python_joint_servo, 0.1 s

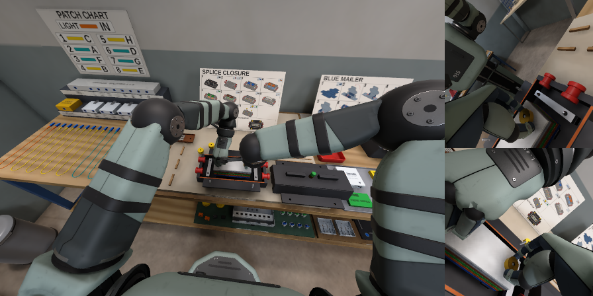R joints 131 6 55 116 62 9 23, 481 -54 98, 0 -1 -100, 99 -15 0, 11, tips 13 22 104, 13 56 106, 5 36 62, -8 34 55. L joints 120 -11 15 63 -19 -93 -150, 478 57 95, 0 -1 -100, 99 -16 0, 12, tips 13 -21 104, 13 -53 106, 6 -37 62, -8 -34 55. Torso joints 671. Base. Head 6 49. Camera 132 8 582, 65 7 -75, 10 -99 0
right.servo_j([2.283, 0.105, 0.957, 2.017, 1.080, 0.158, 0.396])
right.gripper.move(0.011)
right.move_thumb(0.013, 0.022, 0.104)
right.move_index(0.013, 0.056, 0.106)
right.move_middle(0.005, 0.036, 0.062)
right.move_ring(-0.008, 0.034, 0.055)
left.servo_j([2.095, -0.197, 0.270, 1.096, -0.323, -1.628, -2.622])
left.gripper.move(0.012)
left.move_thumb(0.013, -0.021, 0.104)
left.move_index(0.013, -0.053, 0.106)
left.move_middle(0.006, -0.037, 0.062)
left.move_ring(-0.008, -0.034, 0.055)
torso.move(0.671)
base.move(0.000, 0.000, 0.000)
head.move(0.103, 0.851)

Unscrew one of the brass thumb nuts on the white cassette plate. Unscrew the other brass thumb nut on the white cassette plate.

right.servo_j([2.284, 0.199, 0.938, 2.061, 0.961, 0.221, 0.175])
right.gripper.move(0.000)
right.move_thumb(0.014, 0.035, 0.101)
right.move_index(0.015, 0.044, 0.102)
right.move_middle(0.006, 0.036, 0.059)
right.move_ring(-0.008, 0.034, 0.052)
left.servo_j([2.093, -0.125, 0.337, 1.125, -0.248, -1.585, -2.517])
left.gripper.move(0.000)
left.move_thumb(0.015, -0.036, 0.100)
left.move_index(0.015, -0.040, 0.101)
left.move_middle(0.006, -0.037, 0.060)
left.move_ring(-0.008, -0.034, 0.053)
